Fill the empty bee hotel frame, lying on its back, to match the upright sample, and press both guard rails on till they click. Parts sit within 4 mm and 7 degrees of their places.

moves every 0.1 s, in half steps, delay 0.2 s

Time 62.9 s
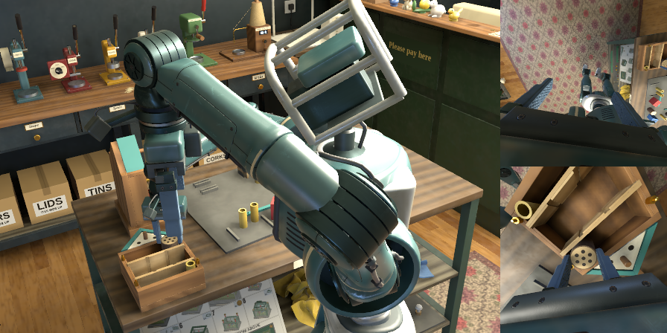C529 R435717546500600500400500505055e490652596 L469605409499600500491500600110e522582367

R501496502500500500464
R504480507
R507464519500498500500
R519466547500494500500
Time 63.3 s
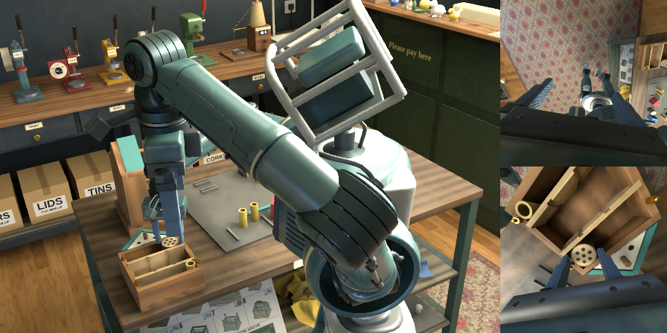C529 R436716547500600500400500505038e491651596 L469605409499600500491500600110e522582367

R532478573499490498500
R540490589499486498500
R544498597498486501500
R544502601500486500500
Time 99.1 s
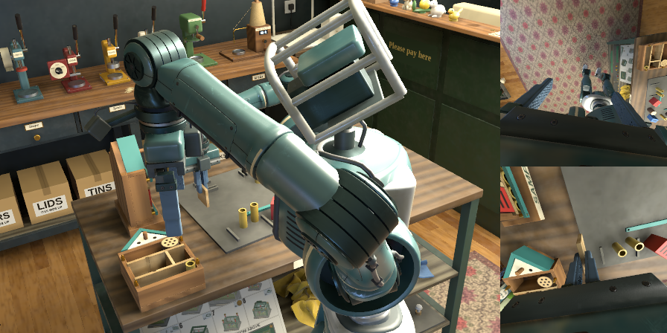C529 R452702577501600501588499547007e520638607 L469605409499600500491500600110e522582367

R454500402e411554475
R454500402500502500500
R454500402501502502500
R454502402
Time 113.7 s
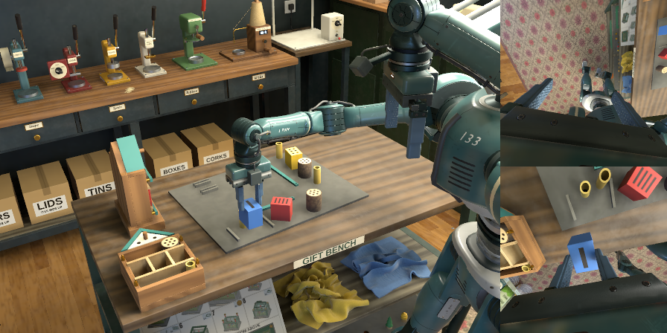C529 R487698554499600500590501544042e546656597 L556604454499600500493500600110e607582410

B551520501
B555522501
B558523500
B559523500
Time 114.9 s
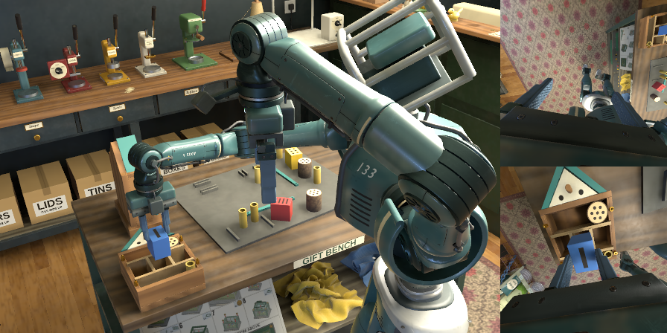C529 R430699526500600500589500545042e489656570 L498605426500600501493499600110e551582383

hold
hold
hold
hold
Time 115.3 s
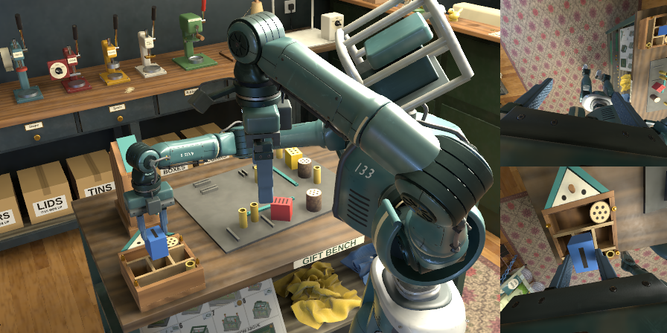C529 R430699526500600500589500545042e489656570 L499605427499600500493500600110e552582383

hold
hold
hold
R502508499
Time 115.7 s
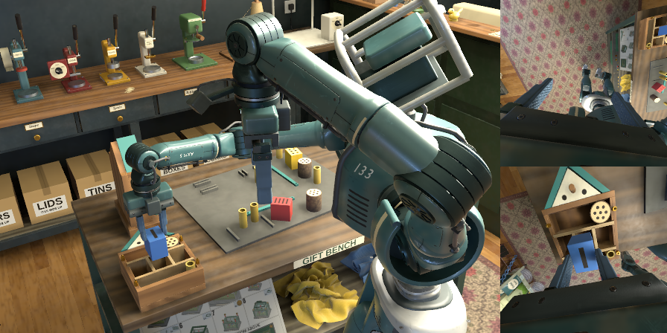C529 R430699526500600500589500545042e489656570 L499605427499600500493500600110e552582383

R504516500
R505522502
R504522500
R503518501
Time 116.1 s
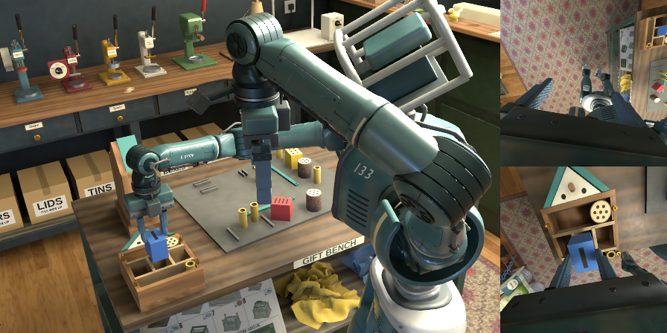C529 R431702526500600500589500545042e490658571 L499605427499600500493500600110e551582383

R500514500
R500514500
R502514499
R500518500
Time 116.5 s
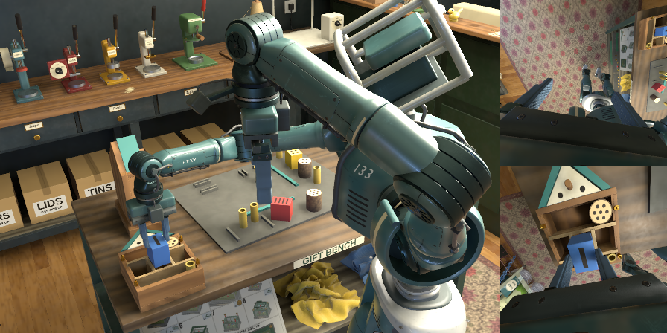C529 R431705526500600500589500545042e490659571 L499605427499600500493500600110e551582383

R500524500
R500534500
R499540498
R499542498
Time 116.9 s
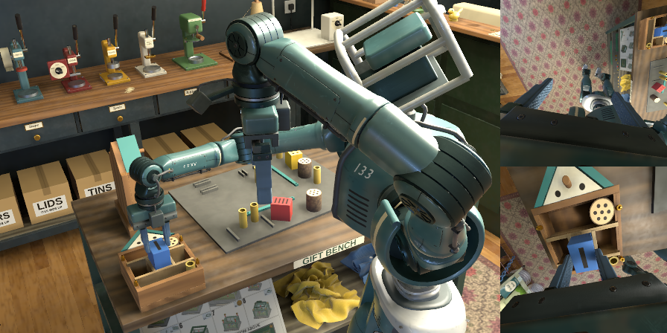C529 R431710526500600500589500545042e491662571 L499605427499600500493500600110e551582383

R498536501
R498520501
R499506498
hold
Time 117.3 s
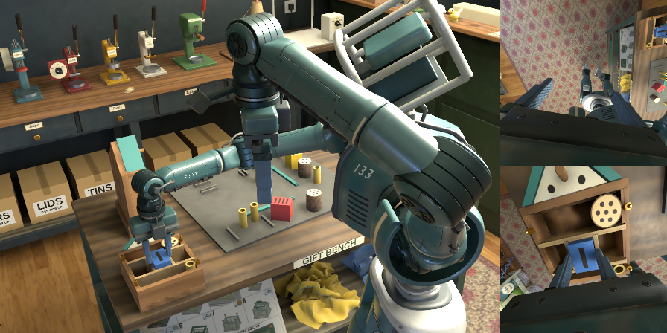C529 R431718527500600500589500545042e492665570 L499605427499600500493500600110e551582383

hold
R499500498498500501510
R499500498498500501508
hold
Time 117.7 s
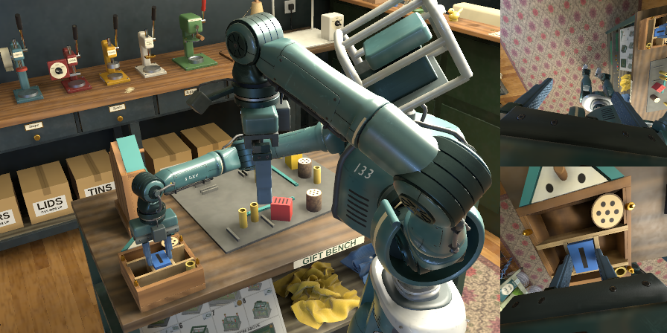C529 R431718526500600500589500545047e492665570 L499605427499600500493500600110e551582383

R501500502
R501496502500500500485
R504478504
R511462513500498500500
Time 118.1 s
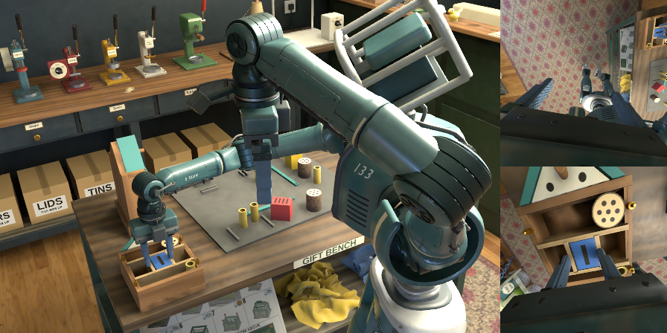C529 R431718526500600500589500545041e492665570 L499605427499600500493500600110e551582383

R531462536500496500500
R555474560500494500500
R567490576500492500500
R572502582501490497500
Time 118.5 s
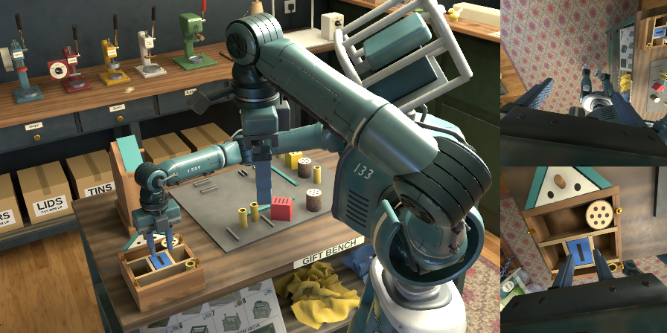C529 R436711531499600500588501547035e496663581 L499605426499600501493499600110e551582383

R575506583501490497500
R578506584499492498500
R576506585499492498500
R576506585499490498500
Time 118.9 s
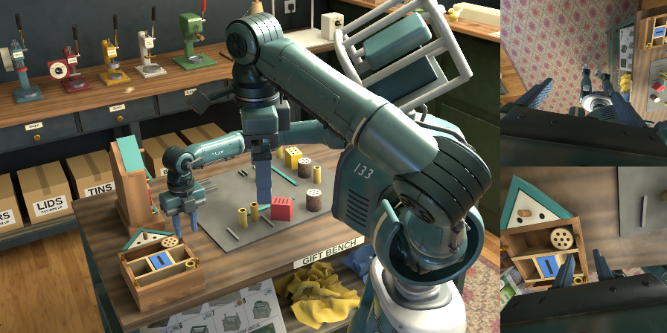C529 R454711551499600500585501553035e510662600 L499605427500600501493499600110e551582383

R578508584499490498500
R575506583500492500500
R575506583500492500500
R575506583499490498500
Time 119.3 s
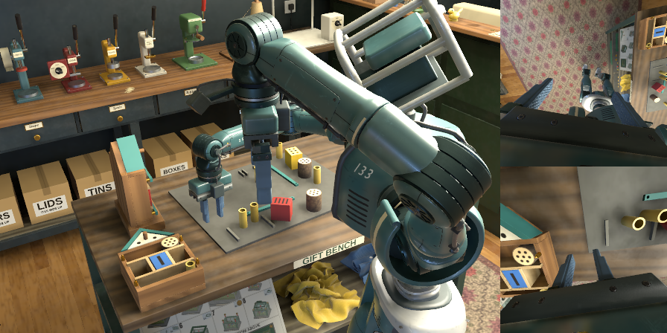C529 R469712567499600500581501559035e530655615 L499605427500600501493499600110e551582383

R575506583501490497500
R571504579499492498500
R555504562500494500500
R539504543500496500500
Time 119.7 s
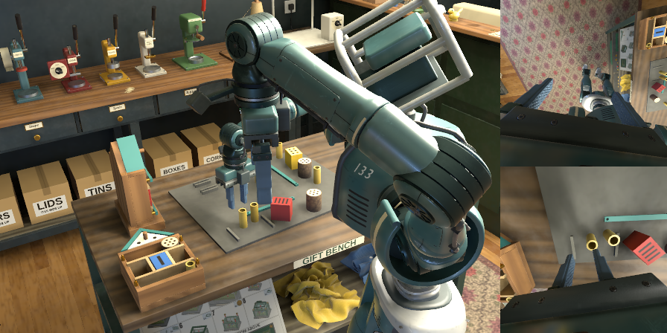C529 R485712585500600500577500564035e551641623 L499605427499600501493499600110e551582383

R520502521
R506500508
hold
hold
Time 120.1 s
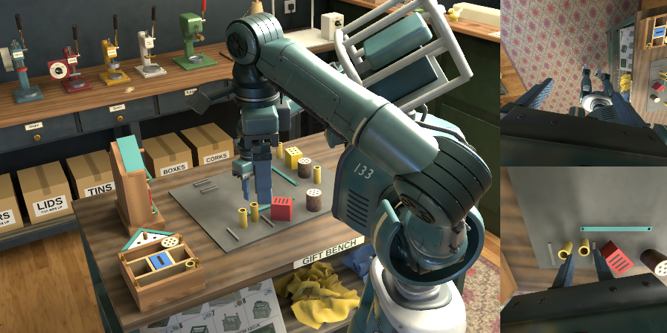C529 R492713593499600500575501566035e557635623 L499605427499600500493499600110e551582383

R500518496502500499500
R499534494503500501500
R500540496
R499534498
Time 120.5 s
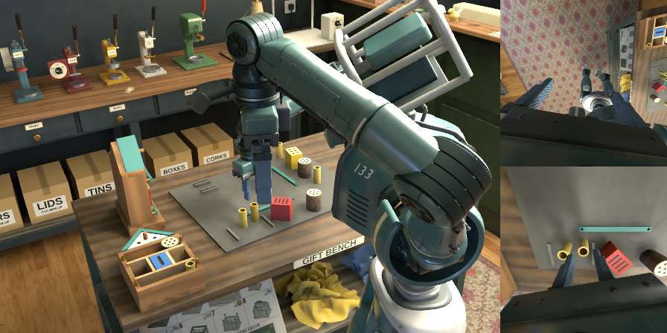C529 R492715593500600501575500566035e556636623 L499605427499600500493500600110e551582383

R500520500
hold
hold
R500500500500500500465
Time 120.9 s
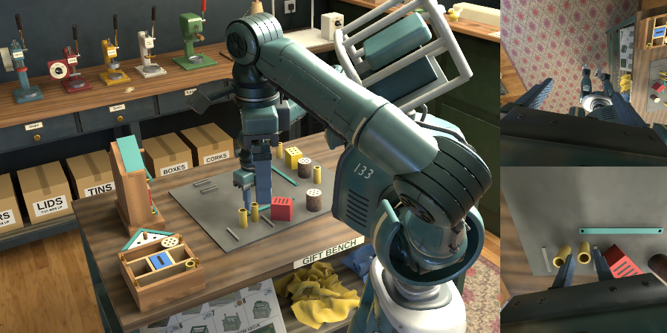C529 R492721593499600501575500566035e554638623 L499605427499600500493500600110e551582383

hold
hold
hold
R500496500
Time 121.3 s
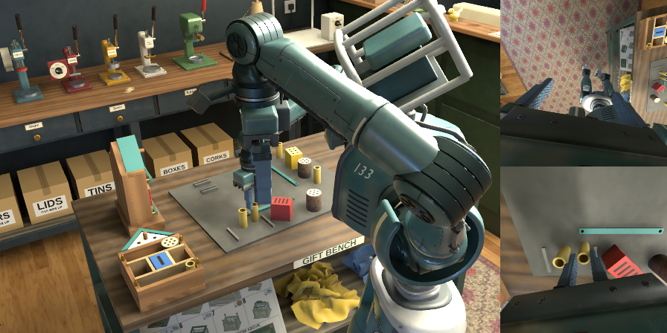C529 R492721593499600501575500566023e554638623 L499605427499600500493500600110e551582383

R500476500
R499454498
R497436495
R493426486502498499500
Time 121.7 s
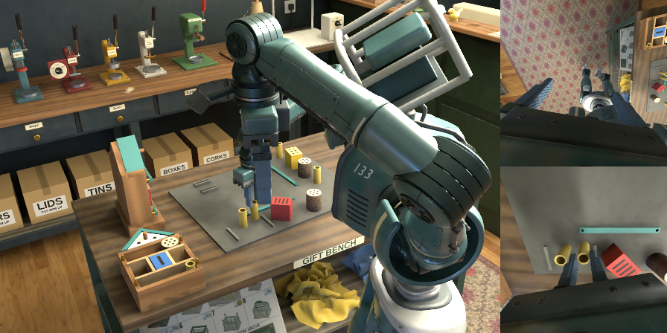C529 R492714592499600501575500566023e556636623 L499605427499600500493500600110e551582383

R481428467502496499500
R468436449500494500500
R454458431499492498500
R445480418499490498500
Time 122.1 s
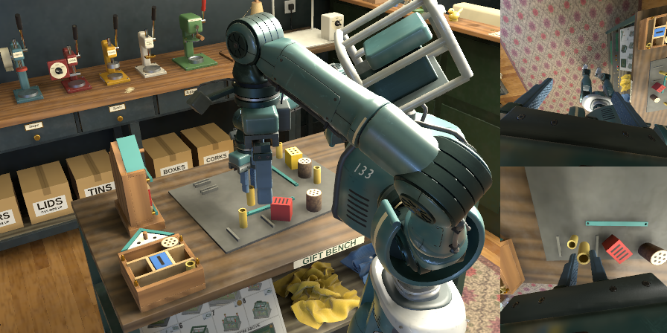C529 R488701586499600501573500568023e552638623 L499605427499600500493500600110e551582383

R441496409500490500500e396568467
R442502406501490502500
R442502406501490502500
R442502406500490500500
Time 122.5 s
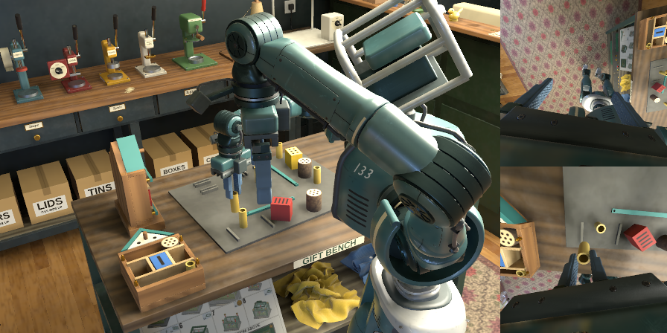C529 R476699566500600501568500573023e530653616 L499605427499600500493500600110e551582383

R439502405500490500500
R439502405498490501500
R442502406498490501500e423500427
R442502406498490501500e427484425
